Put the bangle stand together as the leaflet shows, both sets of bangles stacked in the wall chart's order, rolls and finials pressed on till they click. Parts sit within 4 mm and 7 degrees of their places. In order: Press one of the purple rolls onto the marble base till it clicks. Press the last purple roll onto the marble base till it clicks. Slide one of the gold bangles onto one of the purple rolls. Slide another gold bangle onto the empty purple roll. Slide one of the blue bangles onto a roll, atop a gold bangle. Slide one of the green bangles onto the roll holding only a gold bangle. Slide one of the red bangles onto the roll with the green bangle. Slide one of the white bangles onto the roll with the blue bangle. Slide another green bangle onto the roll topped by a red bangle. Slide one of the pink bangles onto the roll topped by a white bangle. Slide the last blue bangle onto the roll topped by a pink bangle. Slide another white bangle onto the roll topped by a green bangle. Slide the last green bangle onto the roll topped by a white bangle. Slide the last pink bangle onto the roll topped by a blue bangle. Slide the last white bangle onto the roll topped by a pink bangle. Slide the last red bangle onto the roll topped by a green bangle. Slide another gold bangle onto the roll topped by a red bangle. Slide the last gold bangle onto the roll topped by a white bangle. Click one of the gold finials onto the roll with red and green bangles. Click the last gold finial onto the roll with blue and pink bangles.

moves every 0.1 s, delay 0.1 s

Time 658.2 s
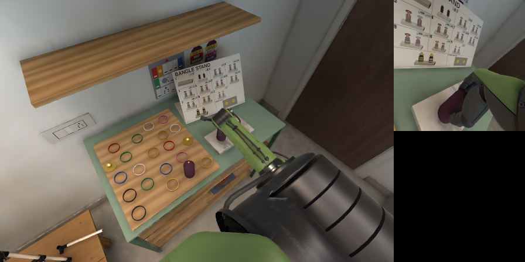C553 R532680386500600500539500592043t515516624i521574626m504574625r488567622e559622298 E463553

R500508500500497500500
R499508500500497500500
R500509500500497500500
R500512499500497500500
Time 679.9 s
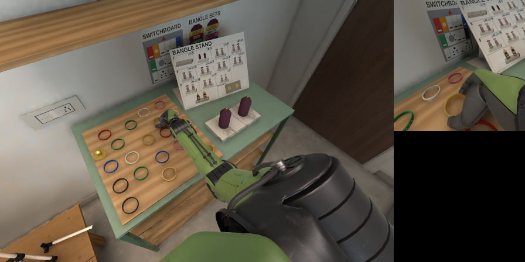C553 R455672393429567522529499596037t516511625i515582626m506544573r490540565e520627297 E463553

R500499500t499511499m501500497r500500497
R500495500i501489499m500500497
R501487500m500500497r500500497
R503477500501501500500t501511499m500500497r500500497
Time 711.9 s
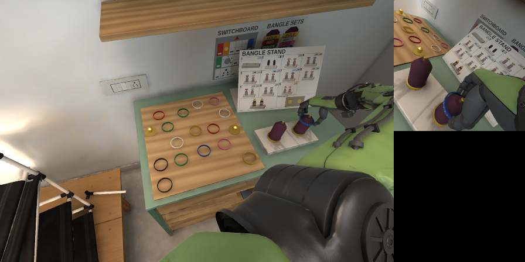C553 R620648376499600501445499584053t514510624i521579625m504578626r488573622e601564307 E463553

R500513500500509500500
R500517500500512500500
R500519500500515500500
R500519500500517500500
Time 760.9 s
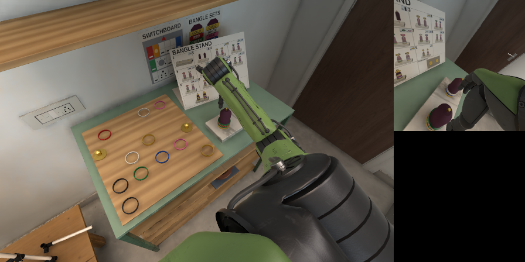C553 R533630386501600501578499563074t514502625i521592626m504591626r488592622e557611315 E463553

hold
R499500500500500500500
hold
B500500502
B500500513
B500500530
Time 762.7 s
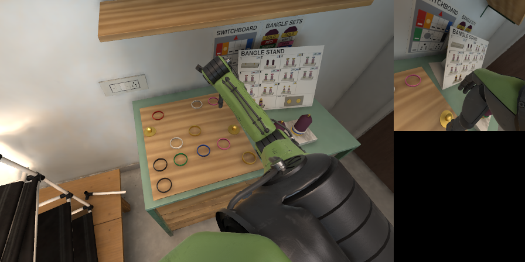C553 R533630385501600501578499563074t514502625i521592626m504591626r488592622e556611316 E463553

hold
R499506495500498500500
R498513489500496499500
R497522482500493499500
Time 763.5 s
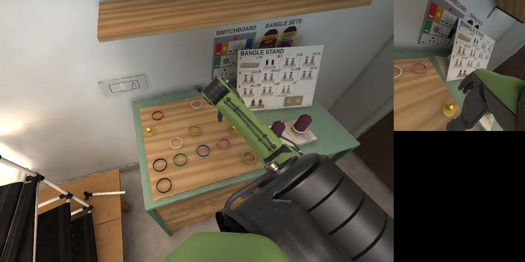C553 R532643375503600501568497573074t514502625i521592626m504591626r488592622e563617305 E463553

R497535469499487501500
R498532474499487501500
R499527481499489501500
R499520490499491501500
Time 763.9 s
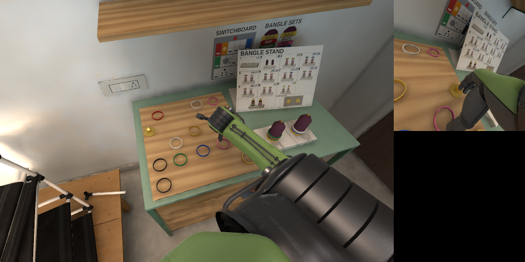C553 R531657363501600501553498585074t514502625i521592626m504591626r488592622e572620291 E463553

R498514497500494501500
R499507500500497500500
hold
R499500500500500500500
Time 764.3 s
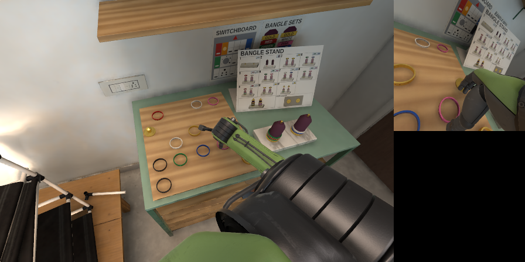C553 R531664360500600501544499590074t514502625i521592626m504591626r488592622e574620286 E463553

hold
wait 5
R500505500500498500500t501500500r500497500
R500510500500495500500t501505500i500498500m500499499
R500516500500492500500t500502500m500497500
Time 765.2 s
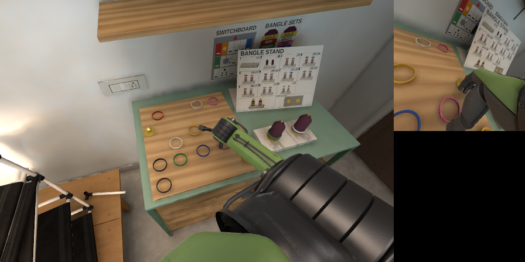C553 R531664360500600501543499590074t515502625i521592626m504591626r488591622e574620286 E463553

R500518500500491500500t500502500i500499500m500499500r500496500
R500516499500493500500t500506500i500496500m500497500r500495500
R499511499500495500500i500494500m500493500r500494500
R500506500500497500500t500510500i500489500m500489500r500495500
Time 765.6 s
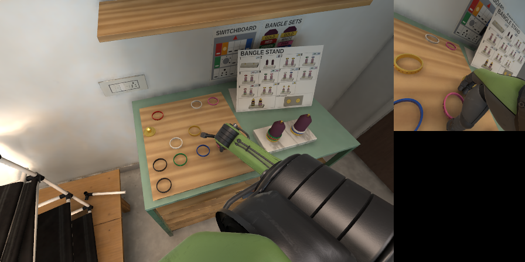C553 R531671360500600500533499594068t515506625i521589626m504589625r488586622e575621283 E463553

Rt500502500i499500500m500499500r500498500
Rt501508500i500498500m500499500r500497500
Ri500498500
R504503502t502508500m500498500r499497500
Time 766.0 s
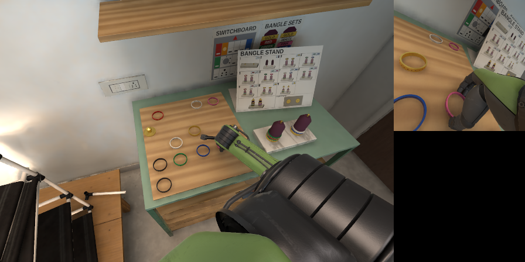C553 R530672360500600500530500595057t513511624i521583626m504583625r488581622e575621283 E463553

R504498502500502500500
R504492502501505500500
R507481503502508500500t501507499i500496499m500497499r500498500
R511473502503509499500
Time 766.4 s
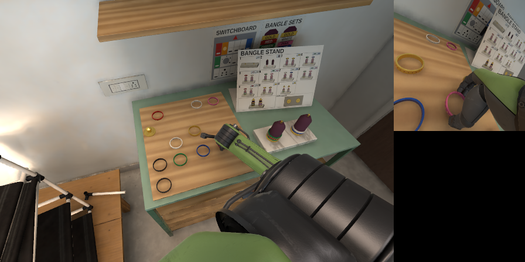C553 R531670360500600501535499594055t515513625i521583626m504583625r487579622e575621283 E463553

R525475505507504496500
R540481510511496494500
R545488515511489494500
R542493519509485495500
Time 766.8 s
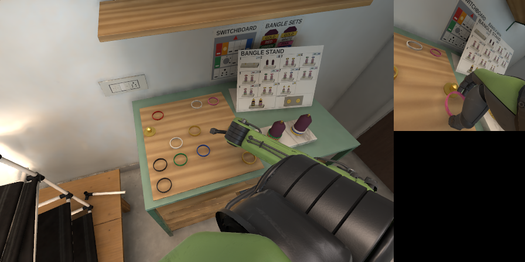C553 R544660364506599513535486593054t515513624i521582625m504582625r487577622e587610287 E463553

R536496524506483496500t499507500i500496500m500497500
R530496530504482498500
R525495533501481499500
R522495534499481500500
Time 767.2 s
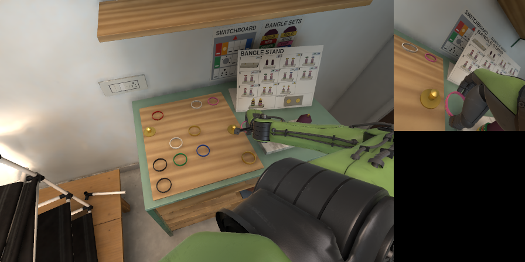C553 R559658376506597523510477597054t514513624i521582625m504582625r487577622e602582297 E463553

R520493533497481501500
R519491530496481502500
R519490525495482502500
R522489519495482502500
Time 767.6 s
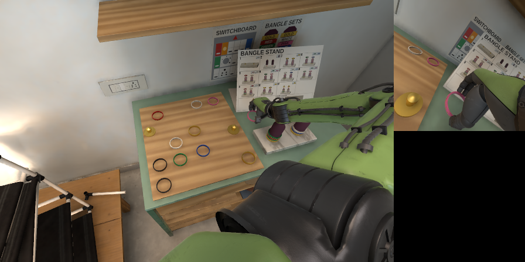C553 R568655389498598519482481597054t514513624i521582625m504582625r487577622e600564308 E463553

R525487512495482502500
R528484506494481502500
R531480501494481501500
R533477498495482500500
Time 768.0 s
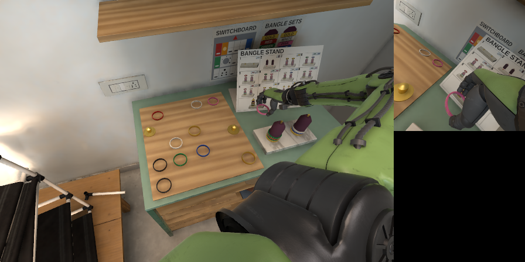C553 R579649394492599509456488589054t514513624i521582625m504582625r487577622e597558313 E463553

R537472494496482500500
R541468490497483499500
R544470485497485498500
R544476479498487497500
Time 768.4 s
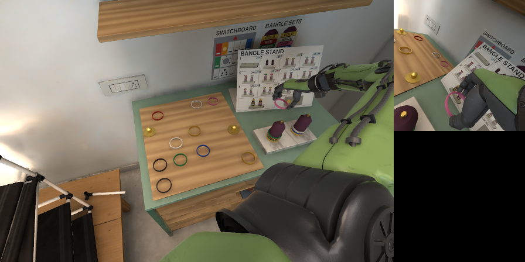C553 R596637391492600502435493575054t514513624i521582625m504582625r487577622e596556315 E463553

R544487473499490496500
R543499471500493495500
R533513476500500496500
R521523483500507497500
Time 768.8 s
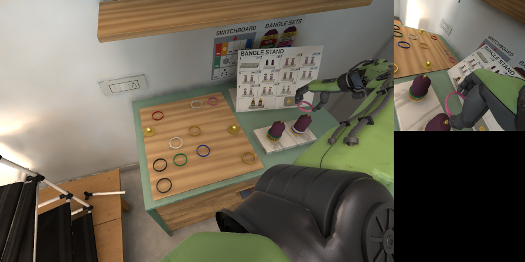C553 R615633380498600501425498567054t514513624i521582625m504582625r487577622e597558313 E463553

R509523492500509498500
R502516498500507499500
R499508500500504500500
hold
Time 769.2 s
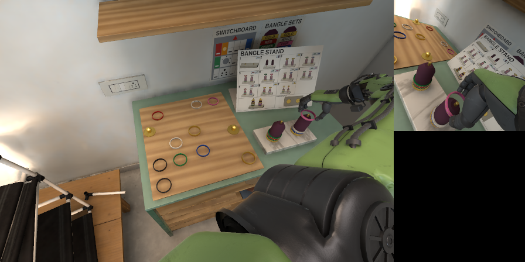C553 R619641377499600501433499574054t514513624i521582625m504582625r487577622e600562309 E463553

R500500500
hold
R500500500
R500504499500502500500
R500508498500503500500
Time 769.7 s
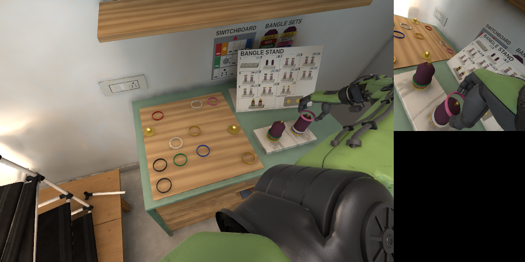C553 R619642377499600501434499575054t514513624i521582625m504582625r487577622e600562309 E463553

R500510499500504500500
R500510500500505500500
R500509500500505500500
R500509500500505500500
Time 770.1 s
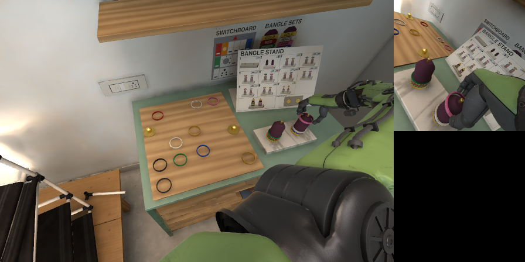C553 R619646376500600501439499579054t514513624i521582625m504582625r487577622e601563307 E463553

R500510500500507500500t499507499m501497500
R500512500500508500500
R500515500500510500500
R500518500500513500500
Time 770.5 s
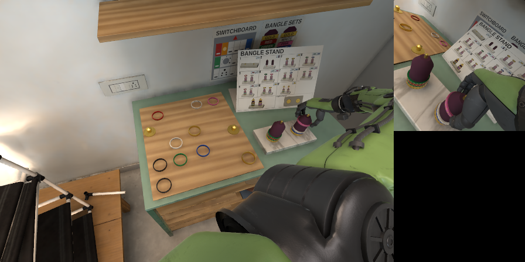C553 R619651376500600501448499585054t513513624i521582625m505582625r487577622e602564306 E463553

R500519500500515500500
R500518500500515500500
R499513500500512500500
R499508501500508500500t501505500i499497500m500498499
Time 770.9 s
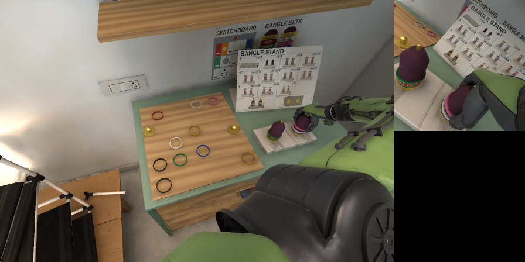C553 R619659376500600501467499595054t513513624i521582625m505582626r487577622e603566304 E463553

R500504500500504500500t500502500i500499500m500499500
R500501500t500499500i500501500m500501500r500501500
Rt500498500i500502500m500502500r500503500
R500500500500500500500t500497500i500504500m500504500r500504500
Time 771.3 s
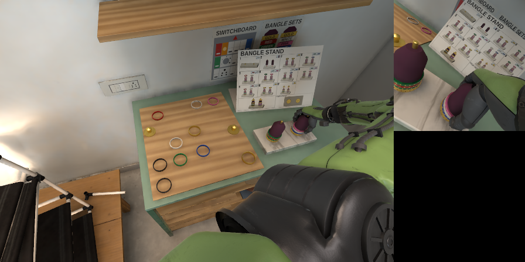C553 R619660376500600501473499596057t513511624i521583625m505583625r487578622e603567303 E463553

R500500500t500496500i500505500m500505500r500505500
Rt501492500i500507500m500507500r500513500
Rt502493500
Ri500502500r500507499
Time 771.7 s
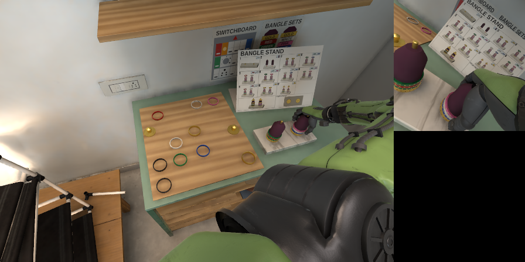C553 R619660376500600501473499596070t513505624i521590625m505590625r487588622e603567303 E463553

R500499500500499500500m499501500
R500496500500496500500
R500491500500492500500
R500485500500487500500
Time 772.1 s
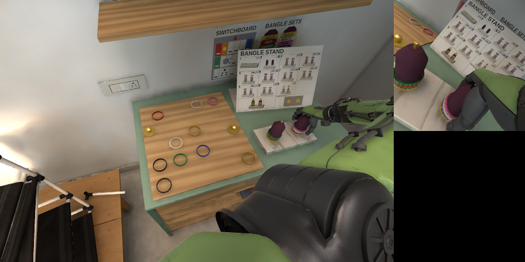C553 R619659376500600501469499595074t514502624i521591625m504591625r487592621e603567303 E463553

R499480500500483500500
R499476500500482500500
R500473500499481500500
R500468499499480500500
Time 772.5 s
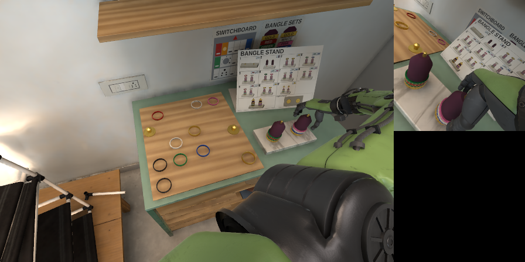C553 R619650376500600501447499585074t514502624i521591625m504591625r487592621e602565306 E463553

R499465499500481501500
R495462498499482502500
R489464495496484504500
R478472491492488508500
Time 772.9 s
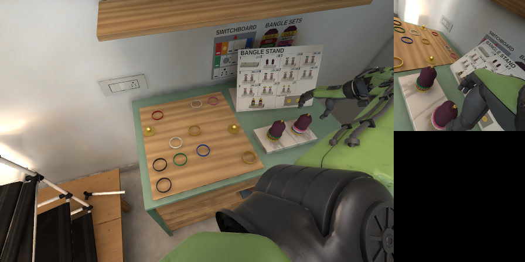C553 R618634376497600499425499566074t514502624i521591625m504591625r487592621e599560310 E463553

R469482489489492511500
R464491487487496513500
R462498486486499514500
R459504485486501514500
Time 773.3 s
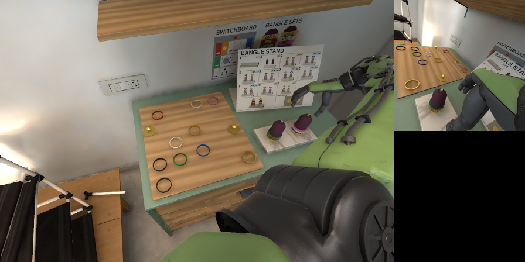C553 R604628371481597482419495558074t514502624i521591625m504591625r487592621e597557314 E463553

R456509485486502513500
R454517486488503512500
R453523488490505511500
R454528490494507508500
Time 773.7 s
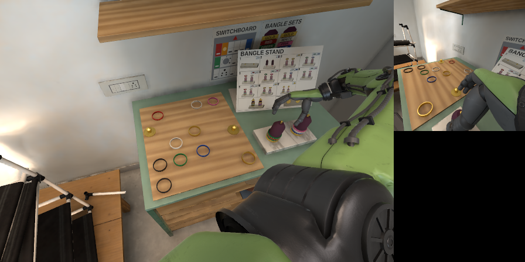C553 R584634364464586465422492562074t514502624i521591625m504592625r487592621e597558313 E463553

R456532493497508505500
R456533495500510503500
R455533497503512501500
R454531499506513498500
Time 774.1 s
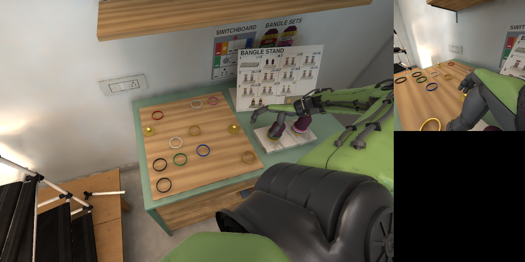C553 R564646361453582467431490572074t514502624i521591625m504592625r487592621e600562309 E463553

R453528499507514496500
R454524499508515496500
R457520498509516495500
R460515497510517494500
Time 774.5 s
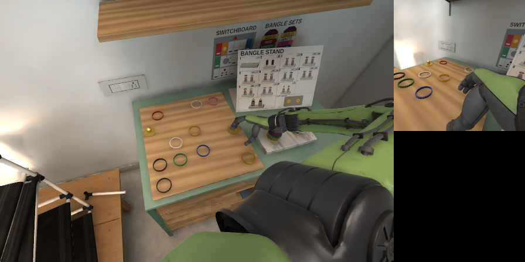C553 R544658360452586485447485584074t514502624i521591625m504592625r487592621e602569303 E463553

R463510495510517493500
R467505493509516492500
R470501491508516491500
R473499491506517491500
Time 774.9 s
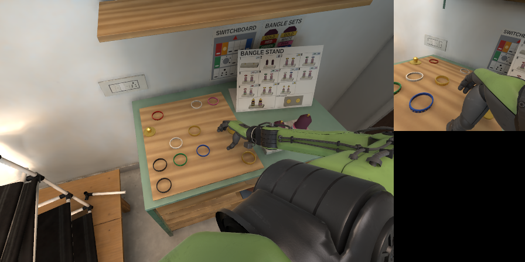C553 R529662359460592507466478592074t514502624i521591625m504592625r487592621e603582294 E463553

R474496491504517490500
R476494491502515489500
R476493491498514488500
R476493492494513488500
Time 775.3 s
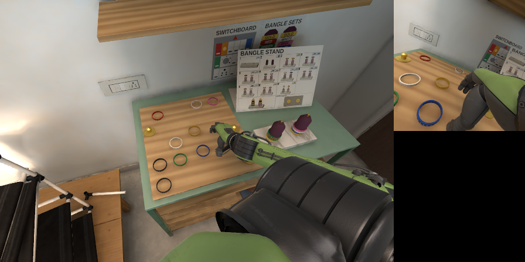C553 R518660355478596519485477596074t515502624i521591625m504592625r487592621e595604281 E463553

R477494493490510488500
R479501495488506489500
R483507496488503491500
R490514498491499494500
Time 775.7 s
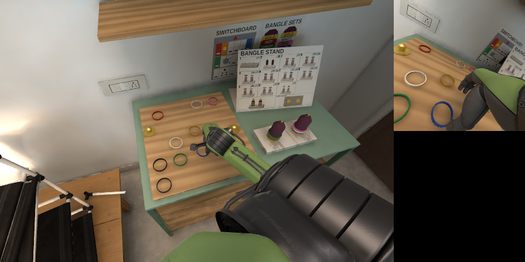C553 R510659352496600507496493600074t515502624i521591625m504592625r487592621e572624277 E463553

R495515499496498497500
R499509499499498499500
hold
R500501500500500500500
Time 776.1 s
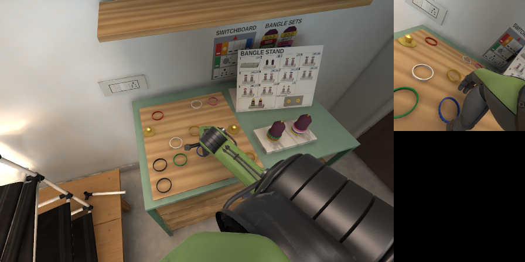C553 R508663351500600501493499600074t515502624i521591625m504592625r487592621e564629277 E463553

hold
R500502500t501502500i500499500r500497500
R500507500500499500500t501506501i500496501m500498500
R500512500500498500500t500501500i500499500m501500500
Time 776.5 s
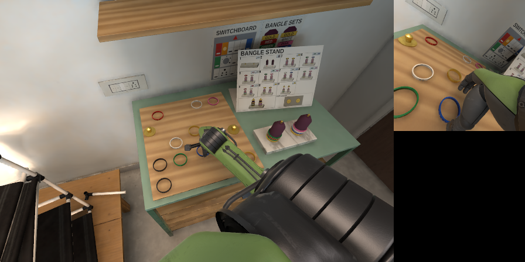C553 R508664351500600501493499600073t515503624i521591625m504591625r487591621e564629277 E463553

R499516500500497500500t500505500i500497500m500498500
R500517500500497500500i500497500m500495500r500495500
R500514500500497500500t500510500i500489500m500488500r500488500
R500510500t500504500m500489500r500494500
